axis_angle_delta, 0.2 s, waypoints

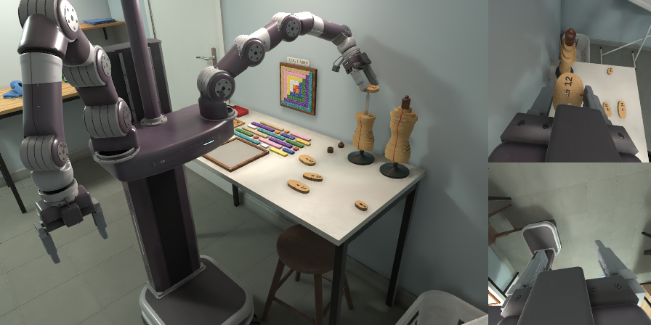R 307 -400 1006, 0 0 -100, 0 -100 0, 94. L 323 712 1083, 67 -7 -74, -10 -99 0, 56. Base. Camera 1003 -499 1514, -67 56 -49, 67 74 -6

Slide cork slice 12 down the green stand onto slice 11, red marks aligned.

right position: 0.0 0.0 0.0; rotation: 0.85 -0.53 -0.01 0.1
left position: 0.0 0.0 -0.8; gripper: 4.6
base: 0.0 0.0 0.0
